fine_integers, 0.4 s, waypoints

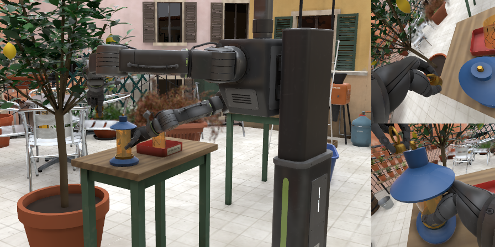R 566 159 72, 26 73 -63, 94 -34 0, 52, tips 13 8 104, 19 71 105, 4 73 105, -10 70 103, -24 69 92. L 644 213 198, 0 0 -100, -83 55 0, 21, tips 13 -23 104, 20 -56 105, 6 -56 105, -8 -34 48, -18 -34 43. Base. Camera -669 1188 448, 65 -74 -18, -75 -66 0
56626,15940,7198,-20182,-14169,-9586,5174,1309,767,10422,1917,7144,10532,368,7259,10477,-1029,7018,10273,-2354,6865,9157,64401,21332,19779,-14800,27657,16,2072,1273,-2271,10425,1966,-5578,10494,553,-5629,10489,-789,-3422,4807,-1783,-3402,4334,0,0,0

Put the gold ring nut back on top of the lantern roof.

56611,15865,7038,-20251,-14158,-9520,3720,1184,2235,10260,1782,6286,10543,308,6902,10493,-1016,6858,10285,-2345,6958,9201,57619,16664,22173,-17647,25980,5,635,1308,-3304,10183,1890,-5186,10396,532,-5022,10290,-887,-3535,4694,-1758,-3424,4305,-36,-15,1
